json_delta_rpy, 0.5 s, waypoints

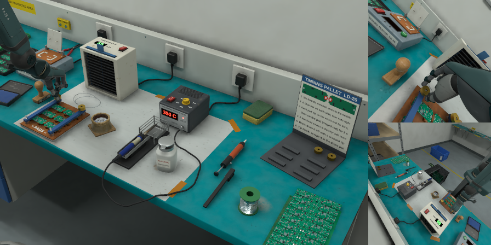R 467 185 49, 1 0 -100, 92 38 1, 1, tips 2 35 125, 28 57 125, 6 44 70. Base. Camera 38 -1150 917, 47 65 -60, 81 -59 0

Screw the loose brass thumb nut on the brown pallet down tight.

{"arm": {"position": {"x": 0.1, "y": -1.1, "z": 0.1}, "rotation": {"roll": 0.0, "pitch": 0.4, "yaw": -0.5}, "thumb": {"thumb_x": 12.7, "thumb_y": 2.7, "thumb_z": -2.3}, "index": {"index_x": -8.5, "index_y": -3.9, "index_z": -2.8}, "middle": {"middle_x": 0.0, "middle_y": 0.0, "middle_z": -0.8}}, "base": {"forward": 0.0, "left": 0.0, "turn_left": -0.1}}
